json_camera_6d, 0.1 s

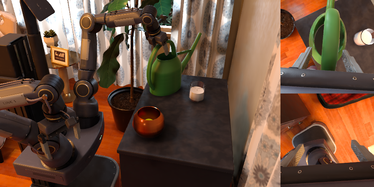R -261 174 864, 1 84 54, -63 42 -65, 110. L 109 -226 1336, 31 61 73, 70 38 -61, 70. Camera 1494, -1 -84 -54
{"right": {"position": [-0.261, 0.174, 0.864], "rotation": [0.777, 0.331, -0.536, -0.630, 0.423, -0.652], "gripper": 0.110}, "left": {"position": [0.109, -0.226, 1.336], "rotation": [0.649, -0.697, 0.306, 0.695, 0.380, -0.610], "gripper": 0.070}}

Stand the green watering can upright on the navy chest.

{"right": {"position": [-0.261, 0.174, 0.864], "rotation": [0.777, 0.331, -0.536, -0.630, 0.423, -0.651], "gripper": 0.110}, "left": {"position": [0.100, -0.243, 1.314], "rotation": [0.649, -0.697, 0.305, 0.695, 0.379, -0.611], "gripper": 0.070}}
